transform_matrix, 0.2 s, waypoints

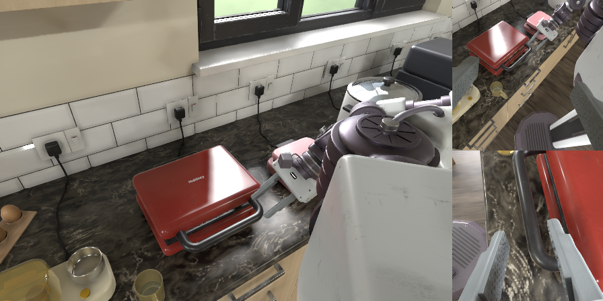R 186 -403 1047, 62 37 -69, 69 -68 26, 42. L 326 36 1481, -17 -83 -54, -96 26 -9, 104. Camera 180 51 1574, 16 -76 -63, -97 -22 3
right matrix: 0.374 0.686 0.624 0.186 0.635 -0.680 0.367 -0.403 0.676 0.259 -0.690 1.047; gripper: 0.042
left matrix: -0.210 -0.962 -0.173 0.326 -0.501 0.258 -0.826 0.036 0.840 -0.087 -0.536 1.481; gripper: 0.104

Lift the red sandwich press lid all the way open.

right matrix: 0.375 0.684 0.625 0.198 0.635 -0.681 0.365 -0.400 0.676 0.260 -0.690 1.019; gripper: 0.041
left matrix: -0.210 -0.962 -0.173 0.326 -0.501 0.258 -0.826 0.036 0.840 -0.088 -0.536 1.481
